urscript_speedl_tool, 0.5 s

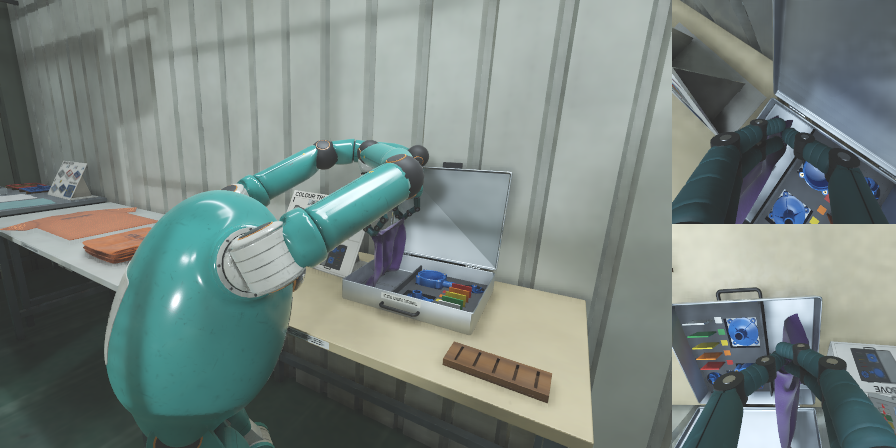R 117 286 1046, 8 100 3, -84 5 54, 0, tips 0 -6 146, 12 -1 145, -12 7 148. L 245 283 1244, -6 91 40, 100 7 -1, 0, tips 0 7 143, 12 -6 145, -12 -8 145. Base. Camera 511, 0 25 97, 100 -1 0

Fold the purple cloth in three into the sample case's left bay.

speedl(in_tool([0.006, -0.004, 0.090, -0.06, 0.09, 0.00]), a=5) # right
rq_move(255) # right
set_thumb([0.000, 0.000, 0.000]) # right
set_index([0.000, 0.000, 0.000]) # right
set_middle([0.000, 0.000, 0.000]) # right
speedl(in_tool([-0.039, 0.016, 0.080, -0.01, -0.11, 0.10]), a=5) # left
rq_move(255) # left
set_thumb([0.000, 0.000, 0.000]) # left
set_index([0.000, 0.000, 0.000]) # left
set_middle([0.000, 0.000, 0.000]) # left
set_base([0.000, 0.000, 0.000])
